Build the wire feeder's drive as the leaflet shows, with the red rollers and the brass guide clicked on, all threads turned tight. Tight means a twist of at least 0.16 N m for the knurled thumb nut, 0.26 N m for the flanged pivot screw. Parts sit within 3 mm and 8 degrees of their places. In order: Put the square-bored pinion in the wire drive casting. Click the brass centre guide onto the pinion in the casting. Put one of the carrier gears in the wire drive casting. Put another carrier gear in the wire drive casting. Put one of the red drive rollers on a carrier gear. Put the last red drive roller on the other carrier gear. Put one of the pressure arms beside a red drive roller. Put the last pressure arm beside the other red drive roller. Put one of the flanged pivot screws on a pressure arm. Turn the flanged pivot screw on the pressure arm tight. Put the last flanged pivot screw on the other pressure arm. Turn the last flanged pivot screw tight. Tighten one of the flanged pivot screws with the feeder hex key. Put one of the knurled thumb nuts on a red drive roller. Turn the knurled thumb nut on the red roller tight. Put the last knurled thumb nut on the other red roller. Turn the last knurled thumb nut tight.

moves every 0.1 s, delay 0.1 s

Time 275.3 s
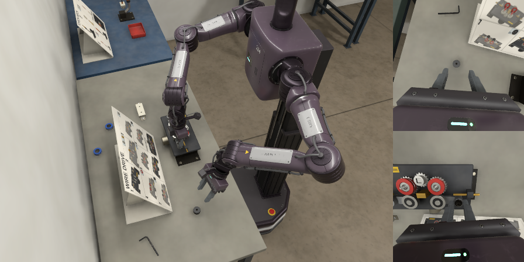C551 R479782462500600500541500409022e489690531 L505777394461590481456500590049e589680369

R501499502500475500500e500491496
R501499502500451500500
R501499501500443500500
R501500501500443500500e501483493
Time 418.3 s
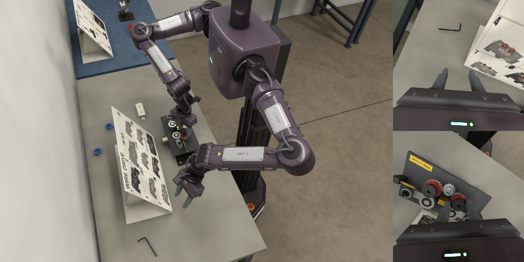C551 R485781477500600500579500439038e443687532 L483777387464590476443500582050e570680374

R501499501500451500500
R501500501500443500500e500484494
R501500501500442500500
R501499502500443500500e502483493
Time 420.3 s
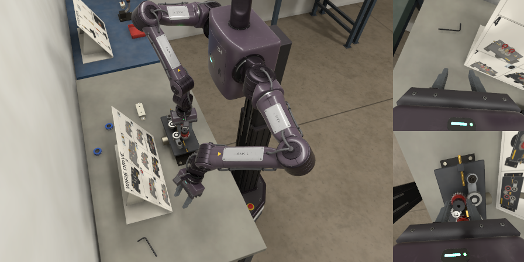C551 R485781477500600500406500467038e453656516 L483777387464590476443500582050e570680374

R501499501499442500500e501500499
R500499502499443500500e498501503
R500500502500443500500e501499499
R501500501500442500500
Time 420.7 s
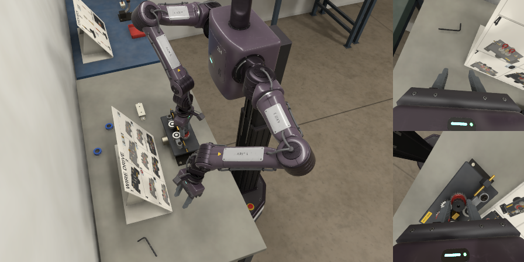C551 R485781477500600500466500406038e453656517 L484777387464590476443500582050e570680374

R501499501500447500462
R501499501500467500500
hold
hold
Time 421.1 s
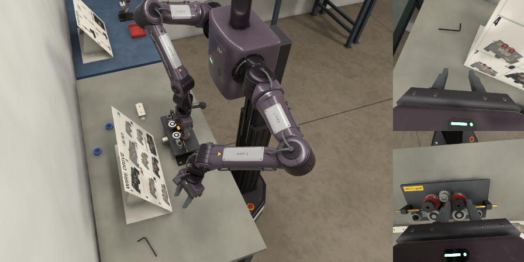C551 R485781477500600500537500407038e456652513 L483777387464590476443500582050e570680374

R500499501500500500500
hold
hold
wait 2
R501499501500524500500
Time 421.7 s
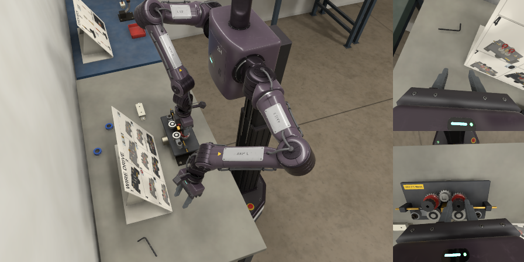C551 R485781478500600500539500408028e456652513 L483777387464590476443500582050e570680374

R501500501500548500500
R501500501500555500500
R500500501500555500500
R500500501500555500500
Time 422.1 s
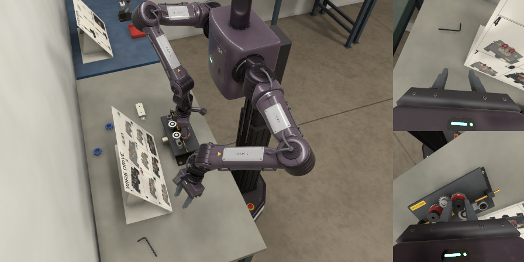C551 R485781477500600500482500402028e452657517 L483777387464590476443500582050e570680374

R500500501500556501500
R501500501500556500500
R501500501500555500500e494515507
R501500502500555501500
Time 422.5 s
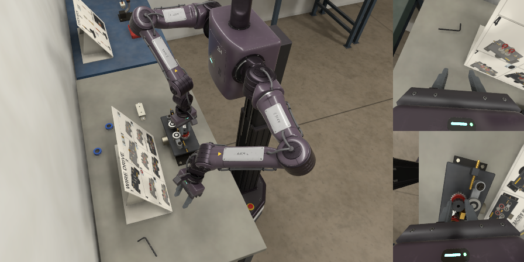C551 R485781477501600500414501449028e447665522 L483777387464590476443500582050e570680374

R501500502500556500500
R501500502500556500500
R501500502500555500500
R501500502500555500500
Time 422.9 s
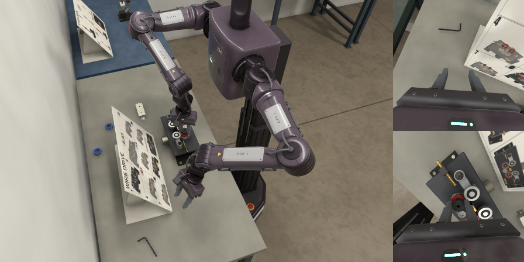C551 R485781477500600500405500532028e445673526 L483777387464590476443500582050e570680374

R501500502501555500500e498515505 Le498500499
R501500501501556500500
R501500501500556500500
R501500501500555500500
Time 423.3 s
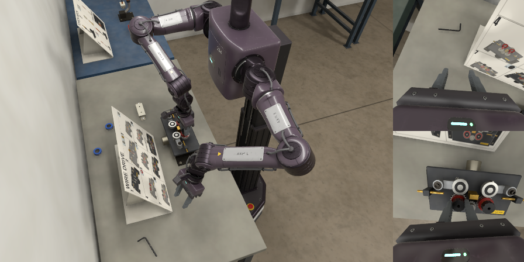C551 R485781477500600500461500592028e443680529 L483777387464590476443500582050e570680374

R501500501501555500500e500502499
R501500501500556500500e501498497
R501500501500556500500e500498499
R501500501500556500500e500502500
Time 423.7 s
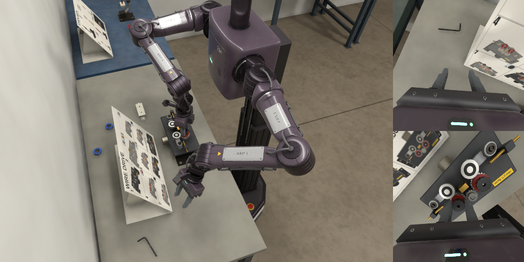C551 R485781477500600500544500590028e443683531 L483777387464590476443500582050e570680374

R501500501500556500500e500502500
R501500501500556500500e500500499
R501500501500553500500
R501500502500533500500e500506502
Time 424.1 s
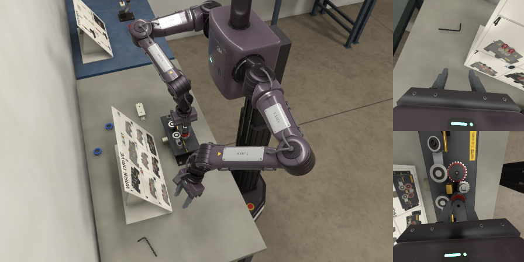C551 R485781477500600500596500526030e443683530 L483777387464590476443500582050e570680374

R501500502500511500500
hold
hold
R501500502500508500500e499494499
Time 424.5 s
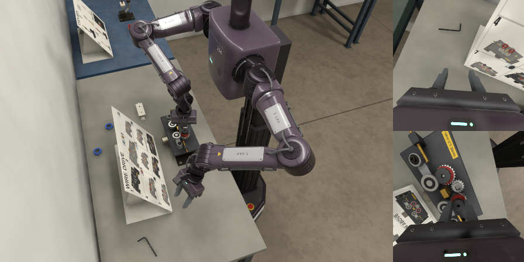C551 R485781477500600500600500499029e443684531 L483777387464590476443500582050e570680374

R501500502500515500500e500489496
R501500502500517500500
R501500501500516500500
R501499501500510500500
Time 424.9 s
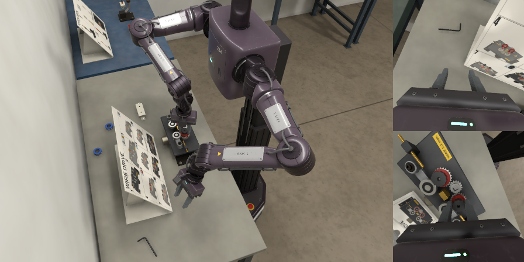C551 R485781478500600500598500482030e443682530 L483777387464590476443500582050e570680374

hold
hold
R501499501500501500510
R501499501500501500508
hold
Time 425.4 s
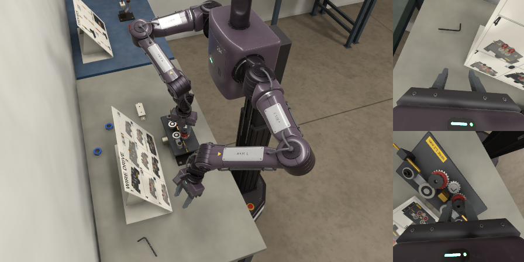C551 R485781478500600501597500474029e443683530 L483777387464590476443500582050e570680374

hold
hold
hold
R500499502
R499491502
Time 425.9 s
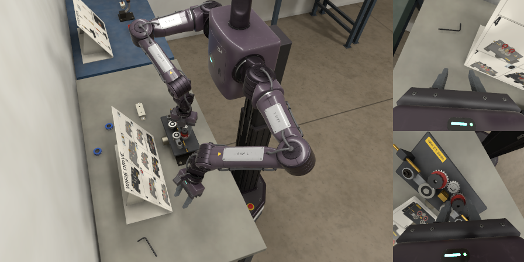C551 R485781477500600500596500473037e443683530 L483777387464590476443500582050e570680374

R498483504500498500500
R491482514500491502500
R483486524500484504500
R478488530500480505500e494478527
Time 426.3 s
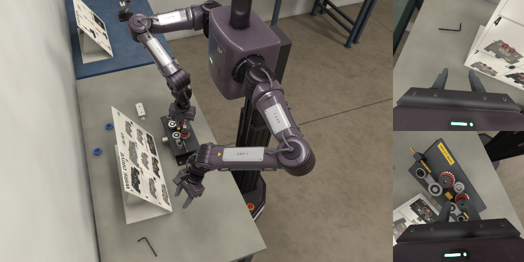C551 R482775481498600500598502483037e442679533 L483777387464590476443500582050e570680374

R476488532500478505500
R476491532501477505500
R476494532502478506500
R475497532503478506500
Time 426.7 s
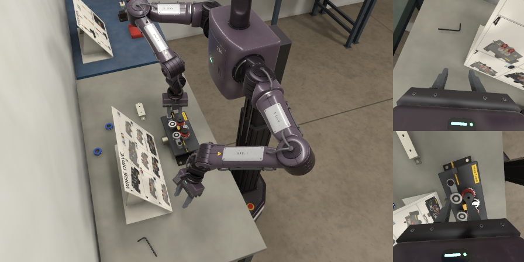C551 R471771495490600499598510517037e440670548 L483777387464590476443500582050e570680374

R476499532503478506500
R476499532503478506500e504489536
R475499532503478506500e507489537
R475500532504478505500
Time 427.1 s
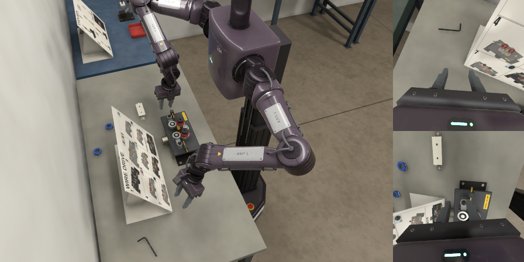C551 R460770509482598499586517549037e441666563 L483777387464590476443500582050e570680374

R476500532505478505540e511502543
R476500532505478506540e515513549
R476502533505478506540e520519551
R475504533506478506540e523521548
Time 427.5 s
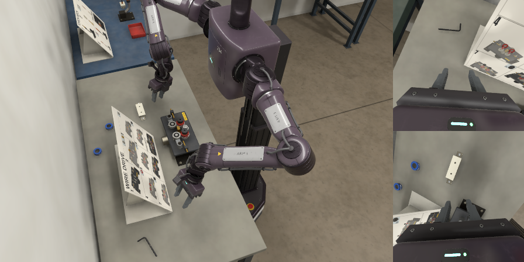C551 R449770523474597498563518575041e446666583 L483777387464590476443500582050e570680374

R475506532507478506532e527520544
R476507532508479506500e529518538
R476507532508479507500e531515536
R475506532507479507500
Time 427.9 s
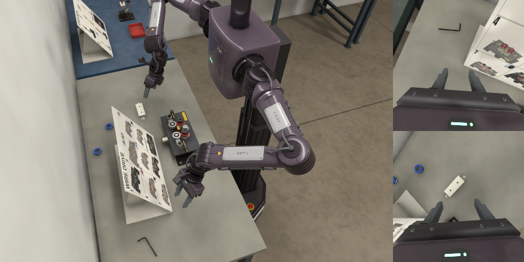C551 R437773537466594499534513593079e459675604 L483777387464590476443500582050e570680374

R476506531507479506500
R478506529507480505500
R481506526506482505500
R485504519505486504500
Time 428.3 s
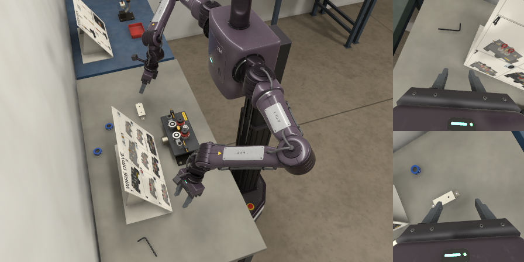C551 R427776550459591497503504600080e474679617 L483777388464590476443500582050e570680374

R490502513503490503500
R496500506501495502500
hold
hold
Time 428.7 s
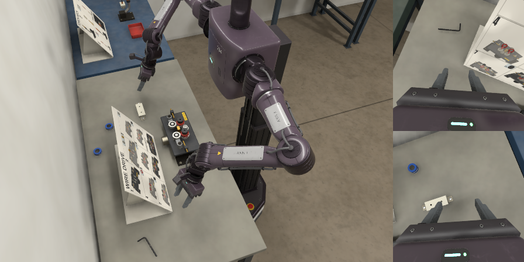C551 R423777555456590496491500600080e481680621 L483777388464590475443500582050e570680374

hold
R501500500
hold
hold
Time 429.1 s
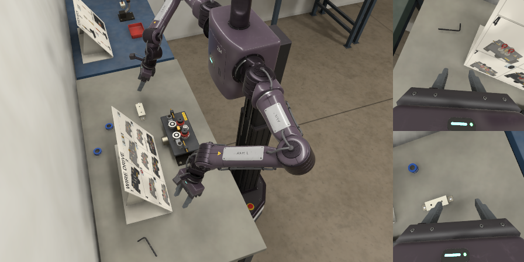C551 R423777555456590496491500600080e481680621 L483777387464590475443500582050e570680374

hold
hold
hold
hold
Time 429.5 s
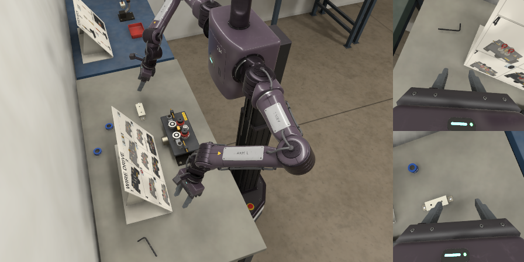C551 R423777555456590496491500600080e481680621 L483777388464590475443500582050e570680374

done
